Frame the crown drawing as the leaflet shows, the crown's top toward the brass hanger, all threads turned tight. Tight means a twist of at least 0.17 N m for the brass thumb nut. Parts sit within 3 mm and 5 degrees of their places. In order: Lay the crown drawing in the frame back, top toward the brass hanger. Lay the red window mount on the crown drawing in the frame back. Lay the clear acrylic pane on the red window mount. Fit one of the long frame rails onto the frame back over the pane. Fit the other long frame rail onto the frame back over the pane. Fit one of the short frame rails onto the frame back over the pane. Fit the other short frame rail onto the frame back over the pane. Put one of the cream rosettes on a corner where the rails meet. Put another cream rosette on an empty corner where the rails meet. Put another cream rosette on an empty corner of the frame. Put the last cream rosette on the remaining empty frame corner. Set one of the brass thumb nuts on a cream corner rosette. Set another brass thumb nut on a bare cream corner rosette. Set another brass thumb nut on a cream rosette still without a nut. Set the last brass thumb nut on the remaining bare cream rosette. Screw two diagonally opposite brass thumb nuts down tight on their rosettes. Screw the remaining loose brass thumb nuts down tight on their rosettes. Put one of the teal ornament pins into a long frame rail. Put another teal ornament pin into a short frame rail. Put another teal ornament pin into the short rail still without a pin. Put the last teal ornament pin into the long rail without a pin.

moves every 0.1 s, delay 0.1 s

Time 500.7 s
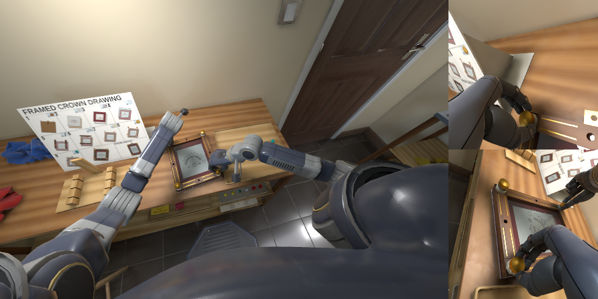C558 R496654320500600500403500523008t510537623i524565625m506555624r490543556l478542551e595606292 L430653357500600500588500453022t516471625i524436626m507432625r491460561l479461554e426615271 E487557

Rt510524489i497478491m500501500 Lt499504500i500494500m500498500r500500502l500500502
Lt499498500i500506500m499506500r500500505l500500505
Lt499498500i500507500m499505500
Lt500498500m500506500l500500503
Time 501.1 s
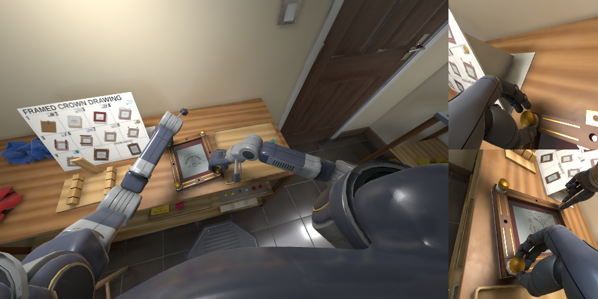C558 R496654320500600500403500523008t510537623i524565625m506555624r490543556l478542551e595606292 L430653357500600500588500453025t515473625i524435626m506432626r491460564l479461558e426615271 E487557

Lm500506500
hold
Lm500506499
Lt500497499i499504499m500501499
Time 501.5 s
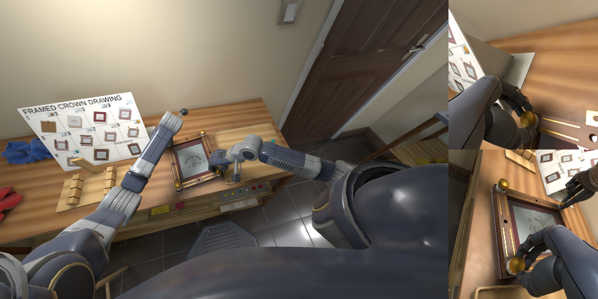C558 R496654320500600500403500523008t510537623i524565625m506555624r490543556l478542551e595606292 L430653357500600500588500453020t515473625i524438626m506438625r491460566l479461559e426615271 E487557

Lt501486496i498509497m500505497r500500499l500500499
Lt502475491i497514495m499510495r500500497l501500497
Lt503469488i497517494m499514494
Lr500500497
Li497517493r500500497l500500498
Ll500500498
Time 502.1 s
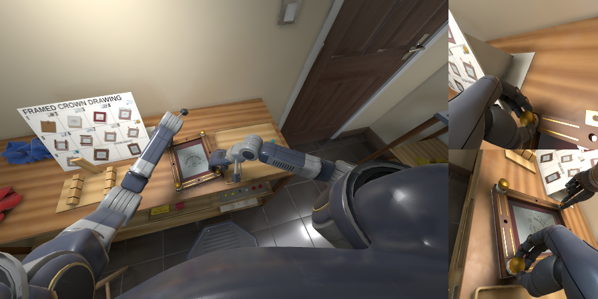C558 R496654320500600500403500523008t510537623i524565625m506555624r490543556l478542551e595606292 L430653357500600500588500453016t516470624i524439626m506440625r491460563l479461557e426615271 E487557

Lt502471489r499500497l500500498
Lr499500497l501499498
hold
Lr500499497l500499498
hold
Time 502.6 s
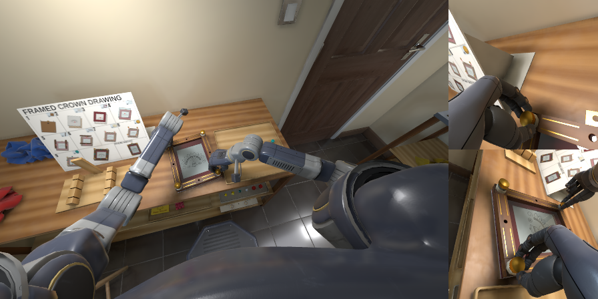C558 R496654320500600500403500523008t510537623i524565625m506555624r490543556l478542551e595606292 L430653357500600500588500453016t516470624i523439626m506440625r490460559l479460554e426615271 E487557

L500500499
L500502499t501471489r500499499l500499499
L500503498
hold
Rt512523490i496478491 Li498517494r500499499
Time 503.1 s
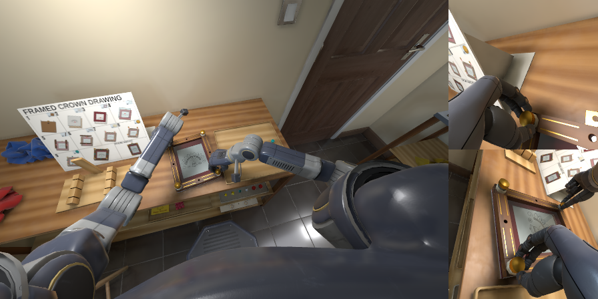C558 R496654320500600500403500523008t510537623i524565625m506556624r490543556l478542551e595606292 L430654358500600500588500453016t515470624i523439626m506440625r490458557l478458552e426615272 E487557

hold
hold
L499503498500510500500e492502494
L499503498500519500500
L499502498500523500500
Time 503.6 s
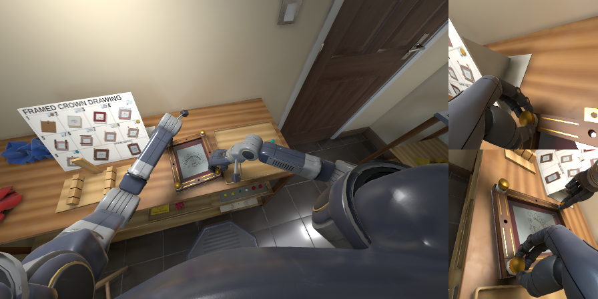C558 R496654320500600500403500523008t510537623i524565625m506556624r490543556l478542551e595606292 L430653358499600500584501445015t516470624i525440626m505440625r490458556l478458551e425615270 E487557

L500502499500522499500
L500502499500515499500m500510495r499499499l500500499
L501502499500506500500
L501502499
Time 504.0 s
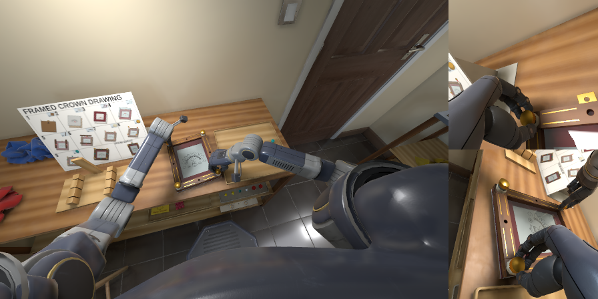C558 R496654320500600500403500523008t510537623i524565625m505556624r490543556l478542551e595606292 L430654358500600500568500426015t517470624i525440626m505442624r490457556l478458551e421618265 E487557

hold
L501502499500502500500t498471488m501509496
L501502499500507500500
L501502499500511499500
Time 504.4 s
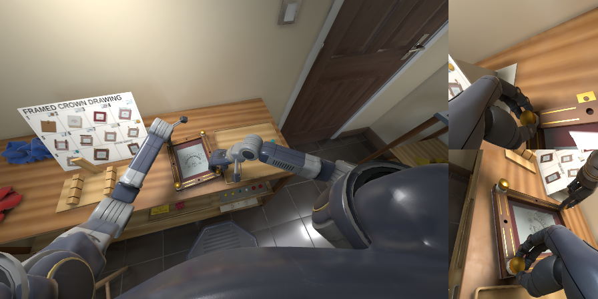C558 R496654320500600500403500523008t510537623i524565625m505556624r490543556l478542551e595606292 L430654358499600500566501425015t517470624i525440626m506441624r489457555l478458551e421618264 E487557

L500502499500508499500
hold
hold
L501502499499507500500
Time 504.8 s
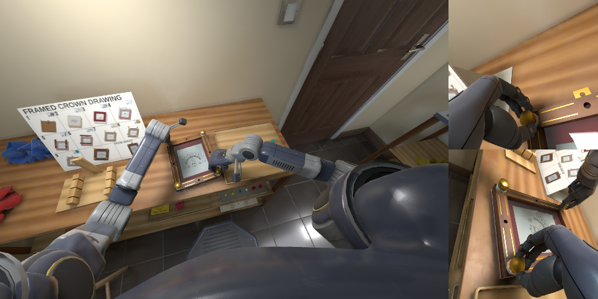C558 R496654320500600500403500523008t510537623i524565625m505556624r490543556l478542551e595606292 L430654358500600500560500420015t518470624i525440626m506441624r489457555l478458551e420618262 E487557

L501502499500512500500
L501502499500509500500t496472488i496517493
hold
Lt494472489m500509496
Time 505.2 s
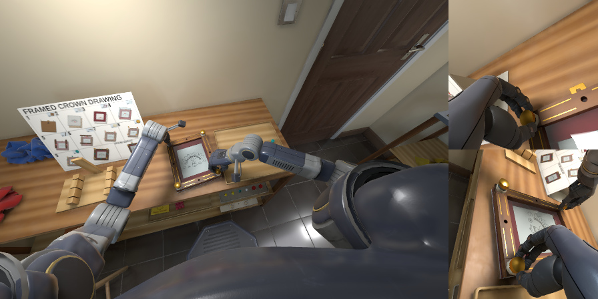C558 R496654320500600500403500523008t510537623i524565625m505556624r490543556l478542551e595606293 L430654358500600500551500414015t519470624i525439626m506441624r489457555l478458551e420619261 E487557

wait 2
R499501498500507500500 L501502499500494500500
R499501498500512500500 L501501499500489500500t493472488
R499501498500509500500 L501501499500492500500
L500502499
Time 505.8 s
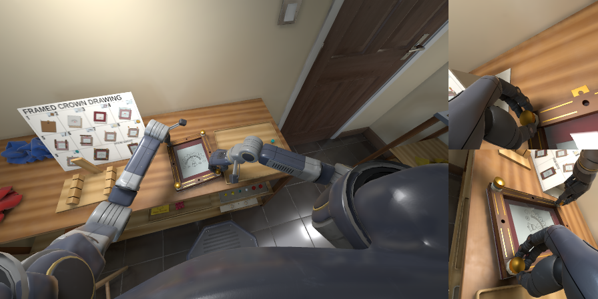C558 R496654320500600500405500531008t509537623i524564625m506556624r490543556l478542551e595608290 L430654358500600500558500419015t517470624i525440626m506440624r489457555l478458551e421618262 E487557

R499500497t512522491i497480492m500492495
hold
hold
R497498495t507516494i497485495m500499499
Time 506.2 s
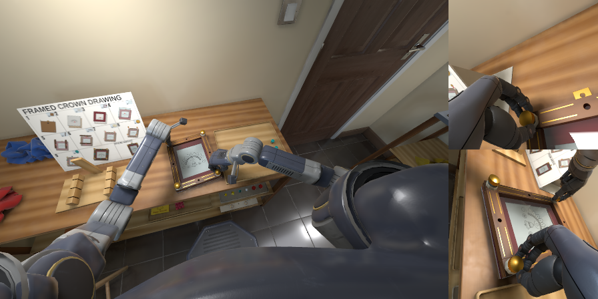C558 R496654320500600500406500535004t511539622i524564625m506551621r490543556l478542551e594609289 L430654358500600500561500420015t516470624i525440625m506440624r489457555l478458551e421618262 E487557

R496496495t502505499i499495499m500501501
Rt500499500i500501500m500502501
Rt500498500i500502500m500504501
Rt500498500i500503500m500505501
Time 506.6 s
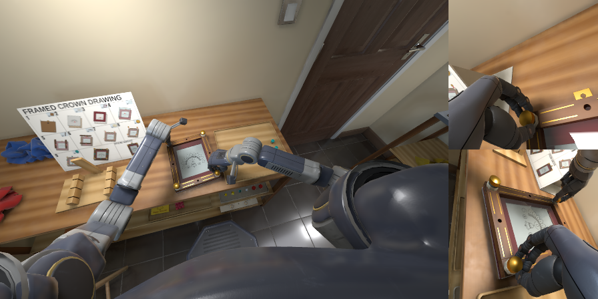C558 R495654320500600500406500534006t511537623i524565625m506551621r490543556l478542551e594609289 L430654358500600500561500420015t515470624i525440626m506440624r489457555l478458551e421618263 E487557

R499499498500498500500t501497500i500504500m500505501
R500500498500485500500t503490500i500507500m500512502r500498504l500498503
R500500499500472500500t506497501i499496500m501502503r500497510l501497508
R500500500500466500500t505498501i499495500m501500503r500498510
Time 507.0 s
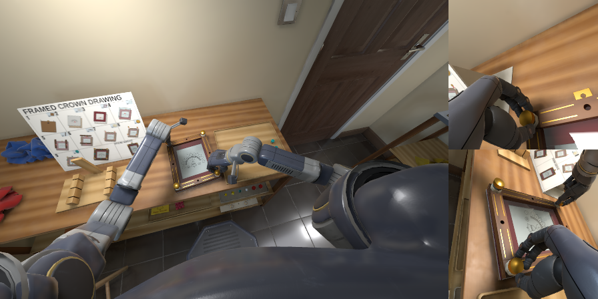C558 R495653319500600500403500525017t510532623i524569625m506558622r490542556l478542552e595607292 L430654358500600500561500420015t515470624i525440626m506440624r489457555l478458551e421618263 E487557

R500499501500467500500t502499501i499495500m500498502
R500499500500479500500i500500499m500496501
R500500499500492500500i500500499m500495500
R501500498i500499500m500494500
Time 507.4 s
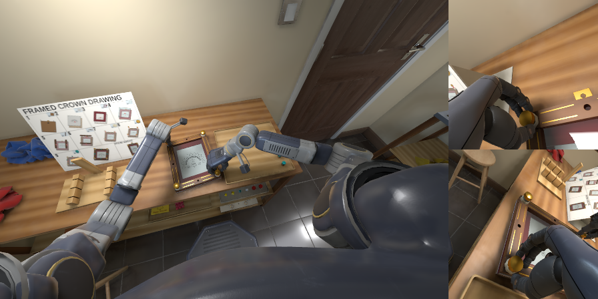C558 R495653320500600500402500483020t515529624i524568626m506559626r490540566l479539559e593598303 L430654358500600500560500420015t515470624i525440625m506440624r489457555l478458551e421618262 E487557

Rt500501500i500501500m500499499
Rt501511497i499495499m499494496r500500499l500500499
Rt502522493i499490497m499489493r500500497l500500497
Rt503528489i498485496m499486492l501500497
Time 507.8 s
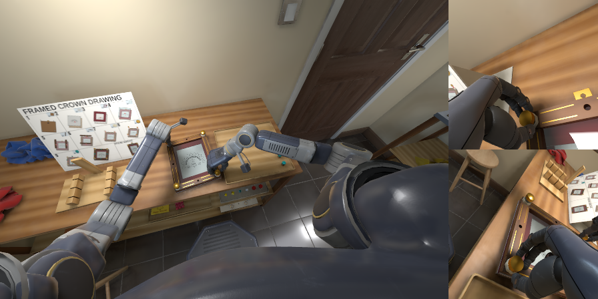C558 R495653320500600500402500481013t515533623i523568625m506554624r490540566l478539559e593598303 L430654358500600500560500420015t515470624i525440625m506440624r489457555l478458551e421618263 E487557

Rt503523491m499490495r500500497
R500501498i498483495m500497499r500500497l501501498
R500503497m500496499l501501498
Ri498482495m500495498r500500497l500500498
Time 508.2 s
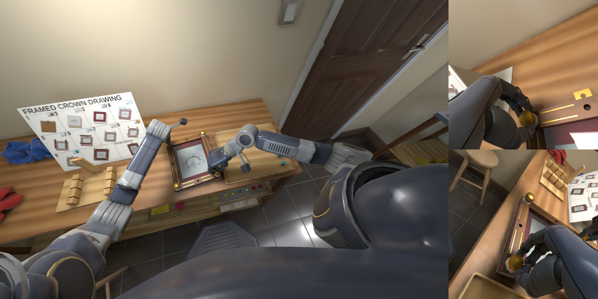C558 R495653320500600500402500481004t514538622i523568625m505546620r490540562l479540556e593598303 L430654358500600500561500420015t515470624i525440625m506440624r489457555l478458551e421618262 E487557

Rt504521492i498482495m499494498r500500497l500500498 Lt498472489m499510496
R500503497
Rt505522491i498482495m500494498r500501497l500501498
R501501497t506519493i499484496m501495498l500501498
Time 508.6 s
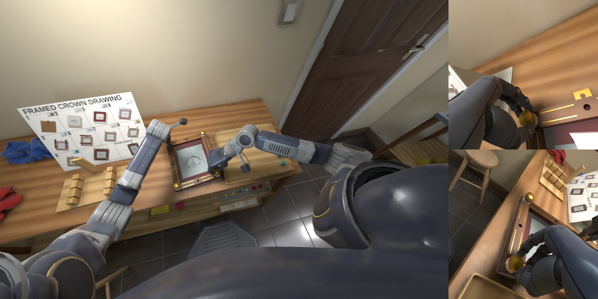C558 R495654320500600500402500482002t513539622i523567625m504544621r490540559l479540553e593598303 L430654358500600500560500420015t515470624i525440625m506440624r489457555l478458551e421618263 E487557

R501495497t505515495i499486497m502497499
R501489497t505512496i499488497m501498499r499501499l500501499
R500487496t504510497m501499500l500501499
R501488497500499500500t501507497i499491497m500499499r500501499
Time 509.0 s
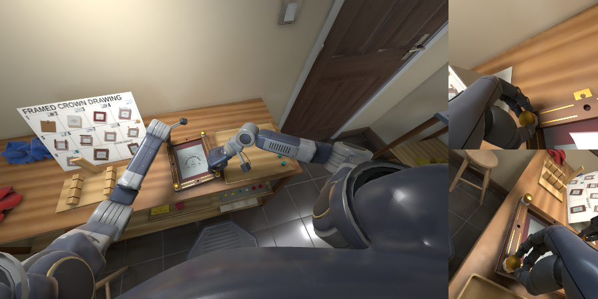C558 R495652320500600500402500481003t515539623i524568626m506545622r490541557l478541551e593597303 L430654357500600500560500420015t515470624i525440625m506440624r489457555l478458551e421618262 E487557

R502494499500492500500t498499500i500502500m500499499r501500500
R500498500500485500500t496489502i501513503m501510501r501498503l501498502
R499499500500482500500t497481503i501519502m500521503r500499504l500499503
R499499499500483500500t497481503i500514501m500523503l501498506e490493513
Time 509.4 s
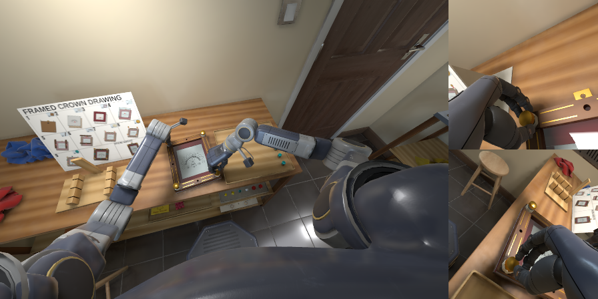C558 R495649320500600500406500467004t517539622i524567626m507549622r491541558l479541552e592596306 L430654358500600500560500420015t515470624i525440625m505440624r489457555l478458551e421618263 E487557

R499499499500490500500i500505500m499517502r499500506l500499505 Li495517493
R500500499t500493500i500498499l500499502
Ri500495500m500504500r500500504l500500502
Rr500500502l500500502
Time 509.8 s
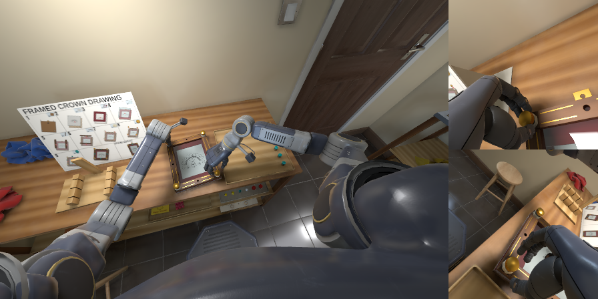C558 R495649319500600500411500455035t515523624i524575625m506570625r490540564l478539557e589594309 L430654358500600500560500420015t514470624i523440625m505440625r489457555l478458551e421618263 E487557

Ri500498500r500500502l501499502
Rl500500501
Rl501500501
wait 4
R499499498
hold
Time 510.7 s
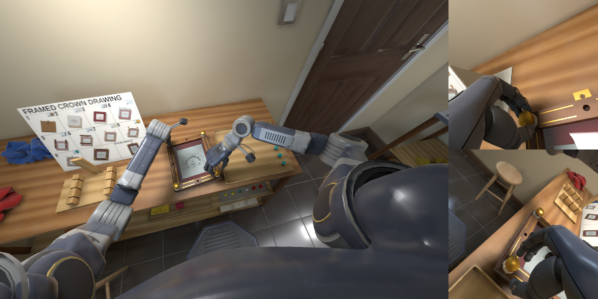C558 R495649319500600500410500455035t515522624i524572625m506572625r490540566l479539559e589594309 L430654358500600500560500420016t514470624i522440625m505440625r489457555l478458551e421618263 E487557

hold
hold
R498504495500499500500
R496508492
R497510493
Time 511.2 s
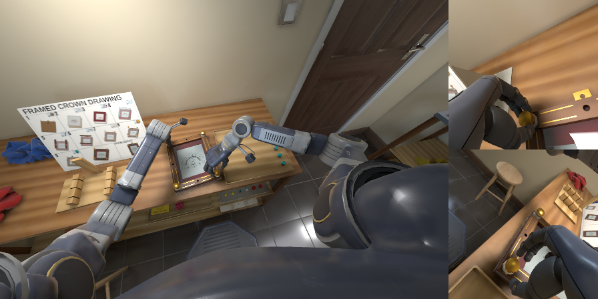C558 R495649319500600500411500455035t515522624i524572625m506572625r490540566l479539559e589594309 L430654358500600500560500420016t514470624i522440625m505440625r489457555l478458551e421618262 E487557

R499510497
R500506499
hold
hold
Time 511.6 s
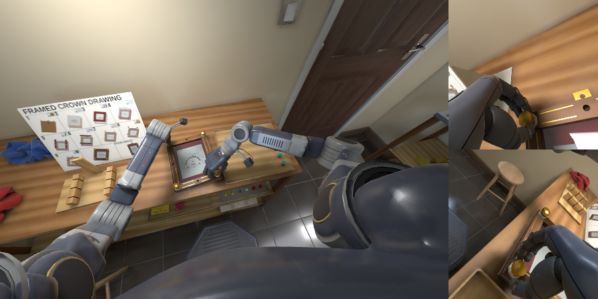C558 R494653317500600500411500455035t515522624i524572625m506572625r490540566l479539559e588596308 L430654358500600500560500420016t514470624i522440625m505440625r489457555l478458551e421618263 E487557

Rt500504500i500495500m500495500
hold
Ri500495500
Rt500503500i500495500m500495500
Rt500503500i500495500m500495500
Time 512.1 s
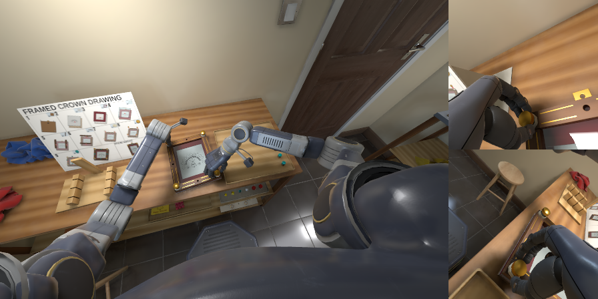C558 R494653317500600500411500455027t515525624i524567625m506567625r490540566l479539559e588596308 L430654358500600500560500420016t514470624i522440625m505440625r489457555l478458551e421618263 E487557

Ri500495500 Lt497472489
Rt500503500i500495500m500495500
Rt500504500i500499500m500495500
Rt500499500i500498500m500499500
Rt500504499i499497499m500499499r500500499
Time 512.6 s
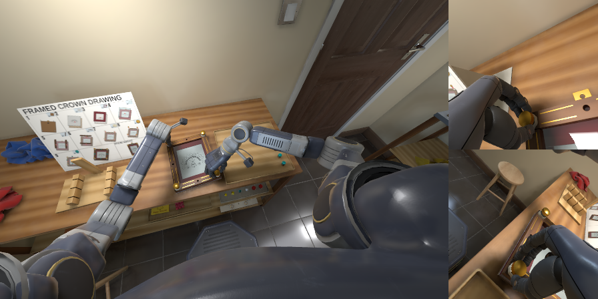C558 R494653317500600500411500455020t515527624i524562626m506562625r490540566l479539559e588596308 L430654358500600500560500420016t514470624i522440625m505440625r489457555l478458551e421618263 E487557

Rt501508498i499495498m500497498r500500497l500500497
Rm500497498
Rt501508498i499494498m500496498r500500497
Ri499494499r500500497l501501498
Rr500500497l501501498
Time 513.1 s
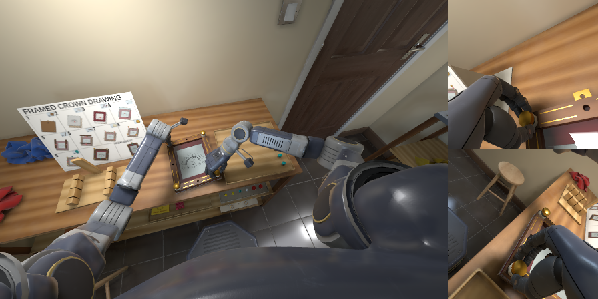C558 R494653317500600500411500455018t515529624i524562625m506562625r490540563l479539557e588596308 L430654358500600500560500420016t514470624i522440625m505440625r489457555l478458551e421618263 E487557

Rr500500497l501501498
Rt501508498r500500497l500500498
Rt501515496i499491497m499493497l500500498
R500499498t502523492i498487495m499489495r500501498l500500498
Rt503525492i498486495m499488495r500501498l500501498
Rt503525491m500488495
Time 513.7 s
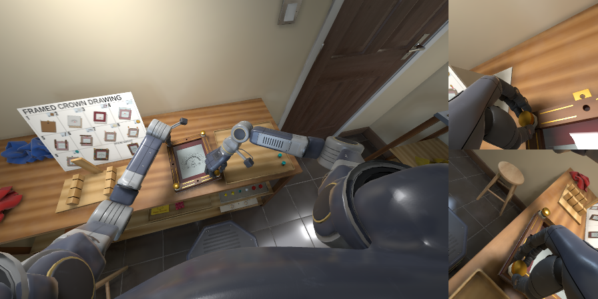C558 R494653317500600500411500455016t515530624i525561625m506561625r490541558l479541552e588596308 L430654358500600500560500420016t514470624i522440625m505440625r489457555l478458551e421618262 E487557

Rr500501498
Rl500501499
R500501498t503522493i497488496m499489496
R500503498t503524491i497487495m499488495r499501499
R500503498t504527489i497485494m499487494
Rt504528489i497485494m500487494r499501499
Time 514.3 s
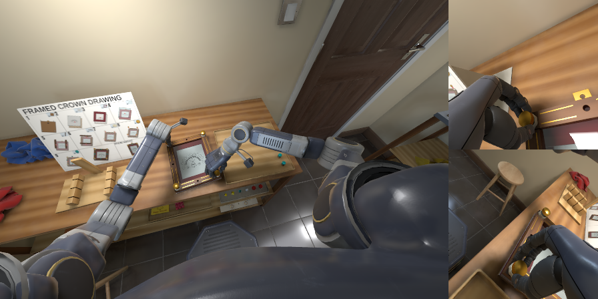C558 R494653317499600500411499455016t514530624i524560625m506560625r490542556l478542551e588597307 L430654358500600500560500420016t514470624i522440625m505440625r489457555l478458551e421618262 E487557

hold
hold
R500502499500510499500
R500502499500519499500
R500502499500523500500
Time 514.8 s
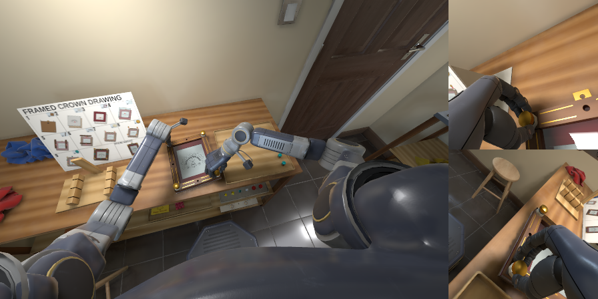C558 R494654317500600500408500460015t514530624i525560625m506560625r490542556l478542551e589597307 L430654358500600500560500420016t514470624i522440625m505440625r489457555l478458551e421618262 E487557

R500502499500522500500t507529489r500501500e510505487
R500502499500514500500
Rt511528489i496487495m499485493
hold
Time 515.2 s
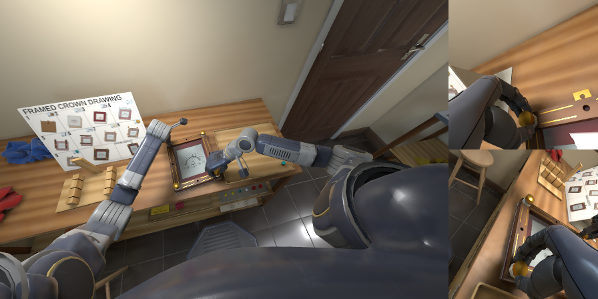C558 R494654317499600500401499487015t509530623i525559625m507561625r490543556l478542551e593599302 L430654358500600500560501420016t514470624i522440625m505440625r489457555l478458551e421618263 E487557

Rt513528489
hold
hold
Rt513529489i497485495
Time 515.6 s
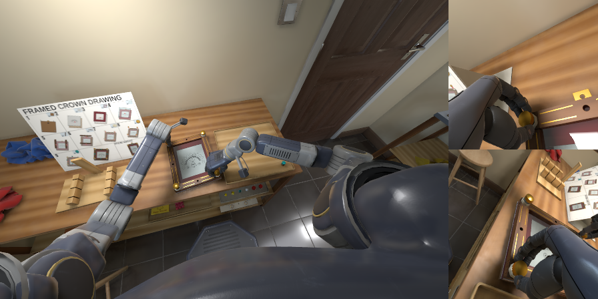C558 R494654317499600500401499487016t510530624i524560625m507561625r490543556l478542551e593599302 L430654358500600500560500420016t513470624i522440625m505440625r489457555l478458551e421618263 E487557

hold
hold
Rt513529488
hold
hold
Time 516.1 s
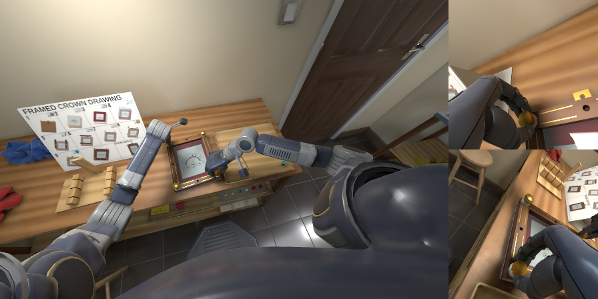C558 R494654317499600500401499487016t512530624i523561626m507561625r490543556l478542551e593599302 L430654358500600500560500420016t513470624i522440625m505440625r489457555l478458551e421618263 E487557

Rt514529488i498484493
hold
hold
hold
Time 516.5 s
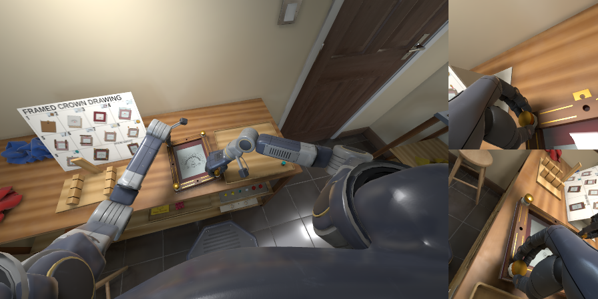C558 R494654317499600500401499487016t513530624i525560625m507561625r490543556l478542551e593599302 L430654358500600500560500420016t513470624i522440625m505440625r489457555l478458551e421618262 E487557

hold
hold
Rt514529488
hold
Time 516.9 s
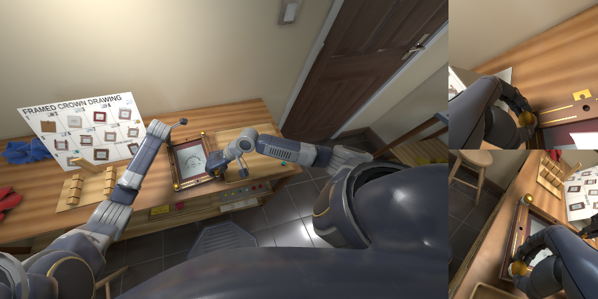C558 R494654317499600500401499487016t513530624i525560625m507561625r490543556l478542551e593599302 L430654358500600500560500420016t513470624i522440625m505440625r489457555l478458551e421618262 E487557

hold
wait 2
Rt515530487i496483493
hold
hold
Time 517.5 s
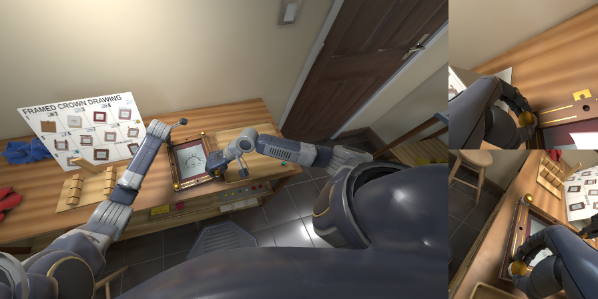C558 R494654317499600500401499487016t514530624i525560625m507561625r490543556l478542551e593599302 L430654358500600500560500420016t513470624i522440625m505440625r489457555l478458551e421618262 E487557

hold
hold
Rt499524490
R502500501500501499500t489511496i497491497m499489495
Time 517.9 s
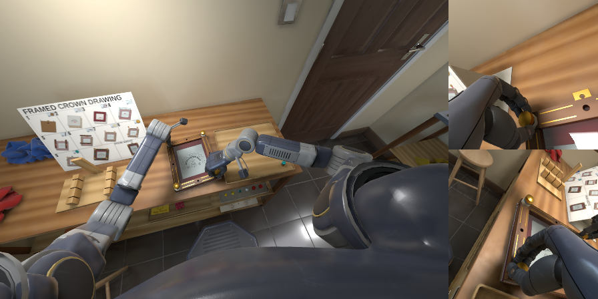C558 R493654316499600500401499487003t530540621i524556624m506559624r490543556l478542551e593599302 L431654358500600500560500420016t513470624i522440625m505440625r489457555l478458551e421618263 E487557

hold
Rt491506499i498493498m499492497r500500501l500500501 Lt499485496i500509497m500505498
R503501502t490494503i500502500m500501500r500499502l501498502 Lt500501500i500501500m500501500
Rt491480505i502513501m500511501r500499505l501499505 Lt500501500i500498500m500499500
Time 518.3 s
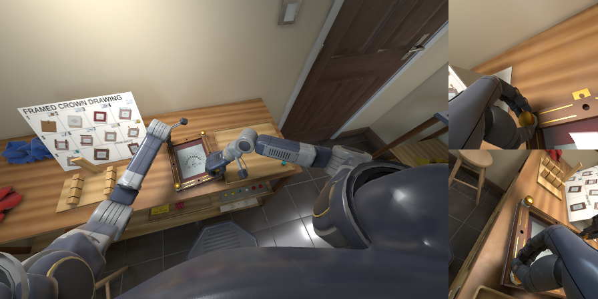C558 R493654316500600499401499488000t528548618i522554624m506556623r490543556l478542551e593599302 L431654358500600500560500420016t513471624i522440625m505440625r489457555l478458551e421618263 E487557

Rt490475506i501515501m500515502r500498505l501498504 Lt500502500i499497500m500497500
Rt488472506i501513501m500514502l500499503 Lt499502500i499496500m500495500
Rt487475504m500507501r500500502 Lt500506500i500491500m500491501r500501502l500501501
Rt487484500r500500502l500500502 Lr500502506l501502505
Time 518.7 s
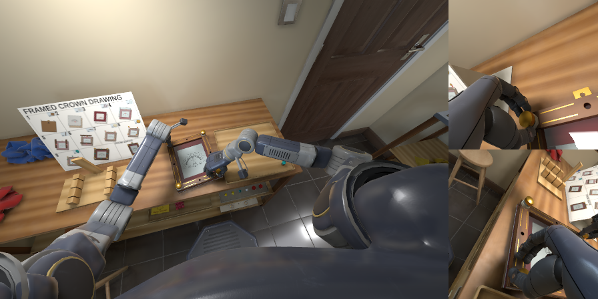C558 R494654316500600499401500488025t522529624i523568625m506569625r490541561l479540556e593599302 L430654358500600500560500420022t514474624i522437626m505437625r489457555l478458551e421619263 E487557

Rt493493500r500500502 Lt501504500i501495500m501495501r500501504l501501504
Rt501504500r500500502 Lt501500500m501498500r501502504l501502504
Rt504508500r500500502l500500502 Li501500500r500501505l501501504
R500496498 L500496498t500498500r500501505
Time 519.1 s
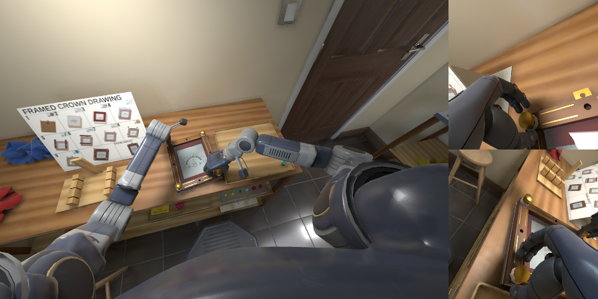C558 R494654317500600499401500488041t511515625i523570625m506571625r490541564l478540557e594599301 L430654357500600500560500420034t514479624i523429626m506430626r490459560l478460555e421619262 E487557

R500491499 L500491499t500499500r500500504l500499503
R500486499r500499501 L500485500l500500502
R500482499t501502500l501499501 L501481499r500500501e494493507
R500484499r500499501 L501484499e497495506
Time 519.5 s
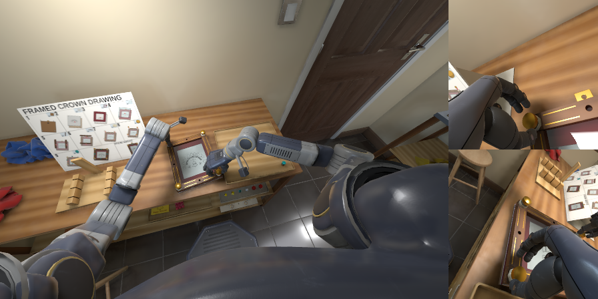C558 R494651317500600500401500488034t514522624i523570625m506571625r490541565l478540559e594598302 L430651357500600500560500420033t515478624i524430626m506430625r490460565l478461559e421618263 E487557

R500492499 L499492499e505501503
Le511505500
R500499500t500498500i500502500m500501500 L501499497t500501500i500498500m500498500e511506498
R497497507 L503497491500501500500e508507494
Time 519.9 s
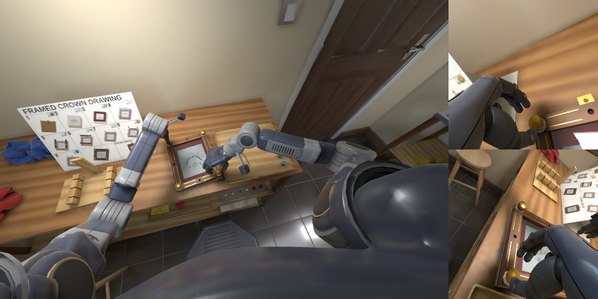C558 R494647317500600500401500488033t515523624i523570625m506571625r490540566l479539560e594596303 L430647357500600500560500420033t515478624i524430626m506430625r490460566l478461559e422618264 E487557

R494495516 L506495482500503500500e504508488
R490494527 L509494471500506500500
R486493536e480491522 L513493462500508500500
R484494542e476489524 L515494456500509500500
